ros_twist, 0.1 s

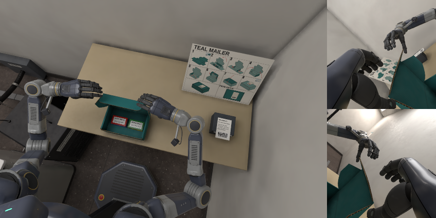R 502 -126 1117, 27 67 -69, 2 71 70, 75, tips 15 2 124, 21 92 125, 4 92 125, -13 92 122, -27 93 108. L 501 123 1117, 27 -67 -69, -3 71 -70, 75, tips 15 -2 124, 21 -92 125, 4 -92 125, -13 -92 122, -27 -91 108. Base. Camera 263 -257 1883, 31 7 -95, 23 -97 0

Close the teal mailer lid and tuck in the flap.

right_twist: {linear: {x: 0.008, y: 0.098, z: -0.126}, angular: {x: 0.00, y: 0.00, z: 0.00}}
right_gripper: {position: 0.075}
right_thumb: {thumb_x: 0.000, thumb_y: 0.000, thumb_z: 0.000}
right_index: {index_x: 0.000, index_y: 0.000, index_z: 0.000}
right_middle: {middle_x: 0.000, middle_y: 0.000, middle_z: 0.000}
right_ring: {ring_x: 0.000, ring_y: 0.000, ring_z: 0.000}
right_little: {little_x: 0.000, little_y: 0.000, little_z: 0.000}
left_twist: {linear: {x: 0.011, y: -0.091, z: -0.128}, angular: {x: 0.00, y: 0.00, z: 0.00}}
left_gripper: {position: 0.075}
left_thumb: {thumb_x: 0.000, thumb_y: 0.000, thumb_z: 0.000}
left_index: {index_x: 0.000, index_y: 0.000, index_z: 0.000}
left_middle: {middle_x: 0.000, middle_y: 0.000, middle_z: 0.000}
left_ring: {ring_x: 0.000, ring_y: 0.000, ring_z: 0.000}
left_little: {little_x: 0.000, little_y: 0.000, little_z: 0.000}
cmd_vel: {linear: {x: 0.000, y: 0.000}, angular: {z: 0.00}}
